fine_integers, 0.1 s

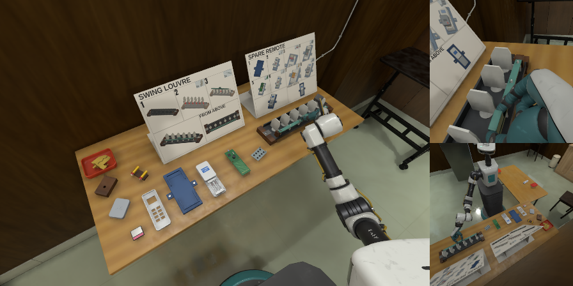R 624 -543 71, 68 5 -73, 7 -100 -1, 16, tips 15 24 124, 15 65 126, 6 45 63, -10 42 56, -22 41 51. Base. Camera 208 159 768, 53 -29 -79, -46 -89 1
62431,-54288,7088,-28889,-1004,-11433,1599,1451,2427,12440,1480,6542,12591,646,4509,6283,-1011,4241,5609,-2165,4132,5101,0,0,0

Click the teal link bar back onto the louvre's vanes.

62377,-54295,7159,-28890,-1009,-11437,1889,1451,2127,12440,1480,6842,12591,642,4451,6290,-1024,4265,5574,-2125,4131,5103,-1,3,-4
